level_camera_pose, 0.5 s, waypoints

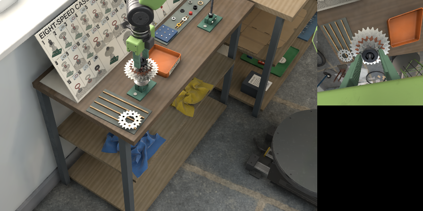R -50 1276 1237, 0 100 0, 51 0 86, 45. Base. Camera 1427, 1 78 63, 100 -1 0
R487819559500600500551500586045 B500500500

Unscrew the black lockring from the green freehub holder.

R487819559500600500597500523045
